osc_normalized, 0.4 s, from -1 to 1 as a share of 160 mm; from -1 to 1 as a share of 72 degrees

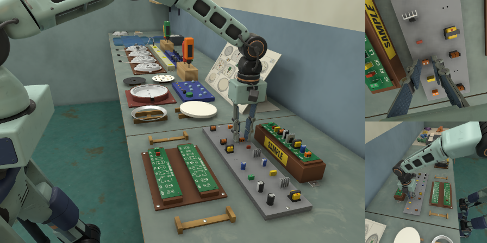R 649 120 38, 0 0 -100, -100 -4 0, 27. Base. Camera 305 -591 467, 18 88 -45, 98 -20 0

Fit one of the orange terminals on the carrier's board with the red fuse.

[0.000, 0.000, 0.000, 0.000, 0.000, 0.000, 0.90, 0.000, 0.000, 0.000]
